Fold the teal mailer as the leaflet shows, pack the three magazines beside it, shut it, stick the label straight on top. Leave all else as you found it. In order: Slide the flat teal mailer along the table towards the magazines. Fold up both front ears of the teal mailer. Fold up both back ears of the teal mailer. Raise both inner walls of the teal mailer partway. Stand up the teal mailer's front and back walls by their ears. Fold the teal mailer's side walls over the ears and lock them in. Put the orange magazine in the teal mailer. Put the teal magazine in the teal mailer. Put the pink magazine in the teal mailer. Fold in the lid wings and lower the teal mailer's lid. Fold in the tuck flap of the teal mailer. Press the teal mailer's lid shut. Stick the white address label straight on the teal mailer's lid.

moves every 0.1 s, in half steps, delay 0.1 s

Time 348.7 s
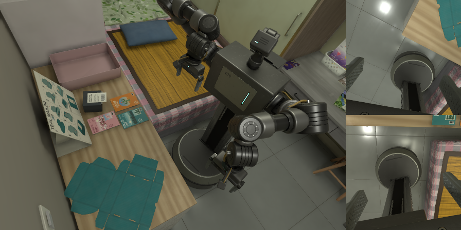C555 R541688431500600500432500573110e514623488 L570696320500600500432500573110e627629350

R500456500e496460496 L500456502e500456498
R500458500e496460498 L500458500e500456500
R500456500e500456500 L500456500e500456500
R500454500e508450507 L500454500e500456502
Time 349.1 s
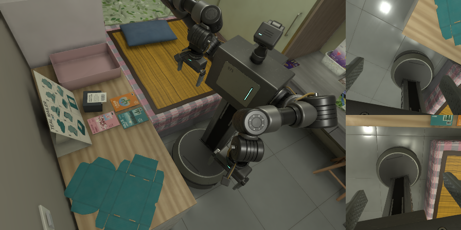C555 R541679431500600500432500573110e514615487 L569687320500600500432500573110e627620350

R500456500e502456500 L500456500e500456500
R500454500e498458498 L502456500e500456500
R500454500e500456500 L500454500e500456500
R500454500e502452502 L500454500e500454500
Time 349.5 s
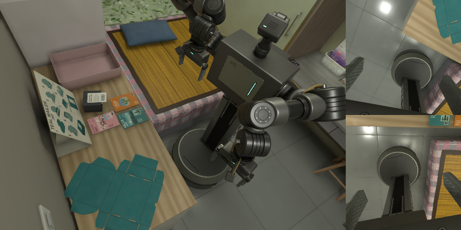C555 R541670431500600500432500573110e514605487 L570678320500600500432500573110e627610350

R500456502e496458498 L500456502e500456500
R500456502e496460498 L500456502e500456498
R500456500e498458498 L500456500e500456498
R500462500e496460498 L500462500e502458496
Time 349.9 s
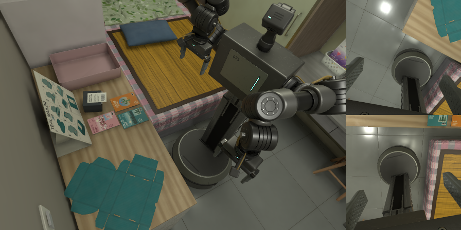C555 R541660431500600500432500573110e513596487 L569669321500600500432500573110e627601350

R502470500e494462498 L502468500e505462492
R502476500e496470500 L502476500e502470494
R500482500e498482500 L500482498e502480498
R500488500 L500488500e500490502
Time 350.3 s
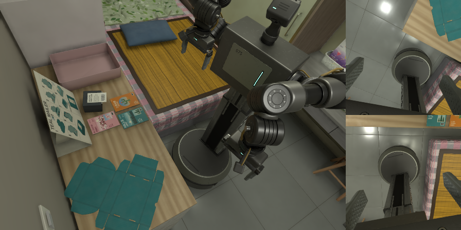C555 R541654431500600500432500573110e513589487 L570662321500600500431500573110e627594348

hold
hold
hold
hold
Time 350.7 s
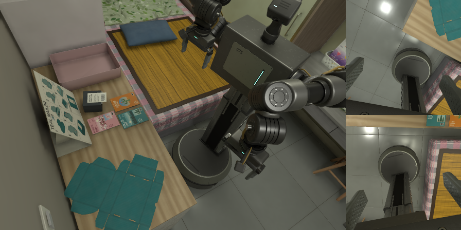C555 R541653431500600500432500573110e513588487 L569661321500600500432500573110e627592349

R500492500e500492500 L500492500e500492500
R500478500e500478500 L500478500e500478500
R500464500e500464500 L500464500e500464500
R500464502e500462500 L500462500e500462500
R502474502e498474500 L500474500e500474498
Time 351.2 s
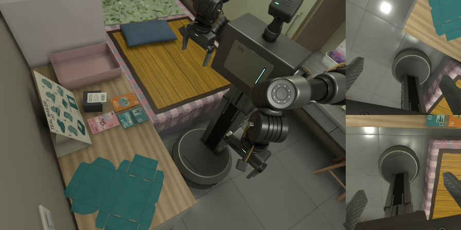C555 R541649431500600500432500573110e513584487 L569657320500600500432500573110e627588349

Re500490500
L500500500
R498500498
L500498500
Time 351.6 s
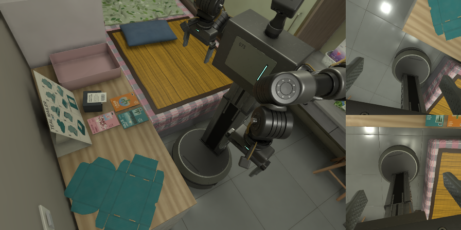C555 R542646431500600500432500573110e513580487 L569654320500600500432500573110e627585348

hold
R500502500500504500500 L500500502500502500500
R489516487496526496500e493504508 L490520499500510500500
R476536472495552492500e491506515 L478546494502522502500
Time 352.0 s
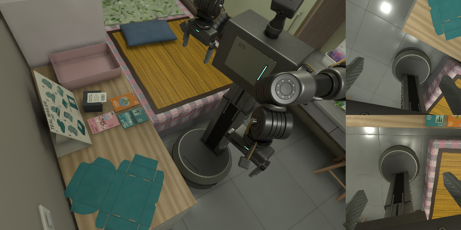C555 R541646431500600500432500574110e513581487 L569654320500600500432500573110e627585349

R467548463493568487500e489508517 L470562494502528502500
R465550461493572485500e475522508 L468566494502530504500
R469550466493572485500e462538499 L470564498502528504500
R472550468495572486500 L474562500502528504500
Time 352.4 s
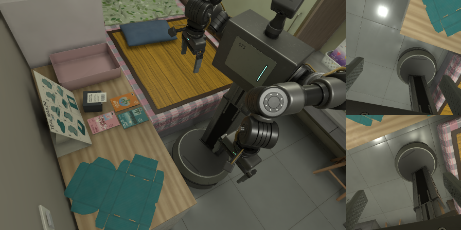C555 R536654424507600495469507595110e510583489 L564665319499600501446498584110e625591344

R476552470497572484500 L476562502502528506500
R476550472497570484500 L476562502502526506500e490546467
R476552472499570482500 L476564504502526506500e488550467
R476554472501572482500 L476566504502526506500e488552469
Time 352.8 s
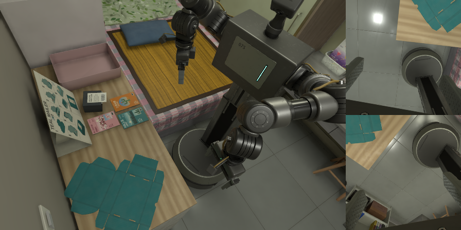C555 R531665418513598488520509598110e501593487 L559678320496600503463496593110e622599339

R476554472501570482500 L476566504502524506500
R478554476501570482500 L477566506504522506500
R480554478504570480500 L479562508503522508500
R481556481504570478500 L479562510501522508500
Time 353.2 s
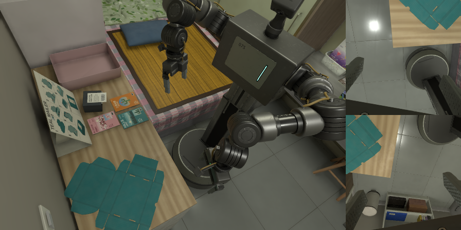C555 R526676412518597481565502576110e494604485 L554691320492600506480493598110e619609334

R483556481506570478500 L479564510501522508500
R483556483506570478500 L479566510501520508500
R483556483508570479500 L479566508501518508500
R485556483508568479500 L479564510501518508500
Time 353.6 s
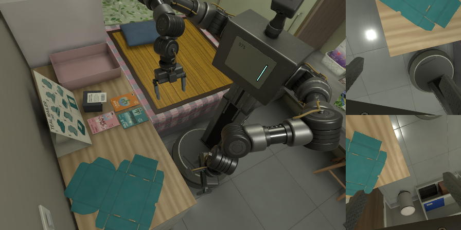C555 R522688408522594475593487535110e488616485 L550705322488599508496491600110e617617331

R485560487508570477500 L481564513501518508500e493554485
R487560489508570477500 L483564513501518508500e493552487
R487560491510568477500 L485566511499516508500
R487560491510568477500 L485566513499516508500
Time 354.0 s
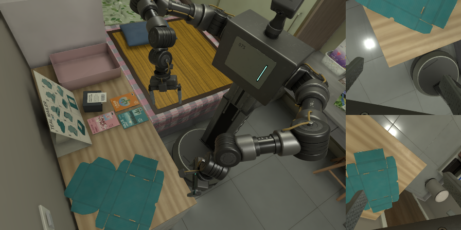C555 R519700405524592470595471486110e484627485 L545718324484598511509490599110e615628328

R488560493510568477500 L485566513499514508500
R488560495510568477500 L485564511499514508500
R490562497512568477500 L487566513499512508500
R490564497512568475500e494548504 L489566513499512508500
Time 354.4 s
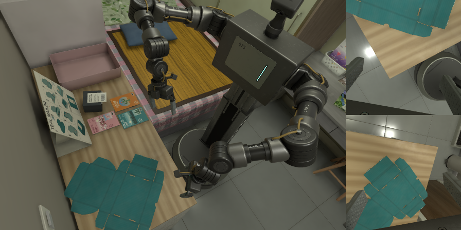C555 R516712404523591465571460442110e482638486 L542732327480597513520492598110e613637327

R492564499512570475500e496546504 L491568513499512508500
R492564503512570477500 L491566511499510508500
R494564506512568477500 L495568512500510506500
R493564508512568477500 L495566512498510506500
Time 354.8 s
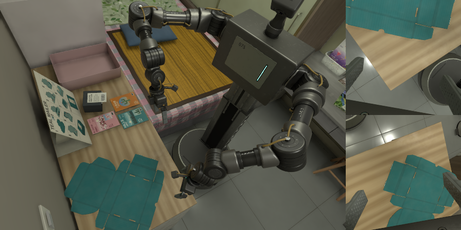C555 R515726404521590463528458414110e481648486 L540746329476596514529493596110e611647327

R495564510512568477500 L497566512498508506500
R497566512512568477500 L501568514498508504500
R497564514512568477500e503548508 L503568512496506504500
R499566516512568479500e503544508 L505568512496506504500
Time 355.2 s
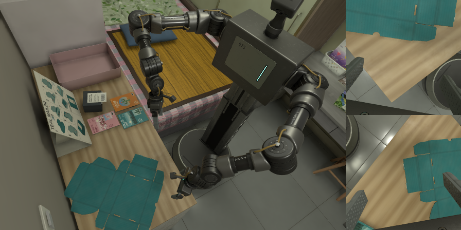C555 R513739405518590461477465409110e481659488 L539759332474595514535495594110e610658328

R499566518512568479500e506544506 L507566511496506502500
R500566522512568479500e507548511 L509566511496506502500
R502566526512570479500e509548513 L511566513496506500500e503558512
R502566528509570481500e509548513 L515564511496504500500e507560511
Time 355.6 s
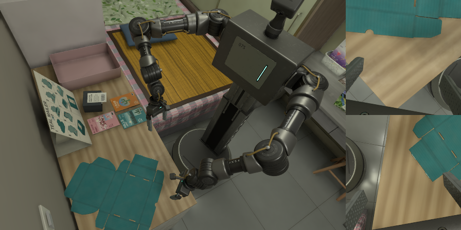C555 R513753409513592462432480429110e482669489 L540773334473595513539499592110e608667331

R504564530509570481500 L512542507
R506564533511570481500
R507564537511570483500
R507562539509566485500
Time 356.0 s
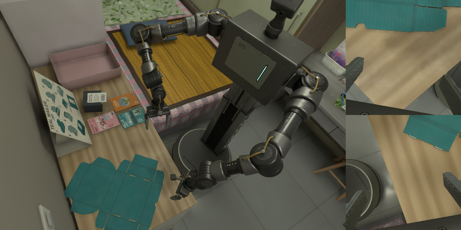C555 R514766415507593464405496470110e484679492 L542782336473596512541500591110e609676332

R504540526505544490500
R501516510502518496500
hold
hold
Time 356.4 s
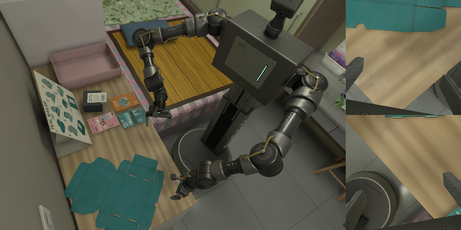C555 R514775421503594467400504502110e486686495 L542782336473596512541500591110e609676332

R500498500500500500500
B503500499
B512500494
B526500486
